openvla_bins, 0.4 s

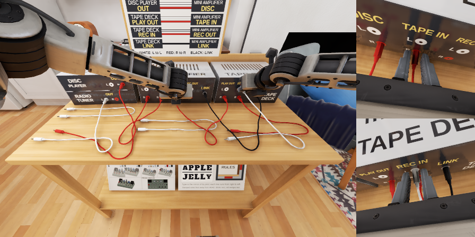R 270 -119 536, 0 2 100, 100 -1 0, 21. L -9 -89 562, -1 5 100, 100 0 1, 20. Base. Head -1 41. Camera 343, 0 -75 -66

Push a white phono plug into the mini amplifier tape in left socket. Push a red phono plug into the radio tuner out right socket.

107 122 106 127 91 96 48 110 120 101 128 96 100 47 128 128 128 128 128
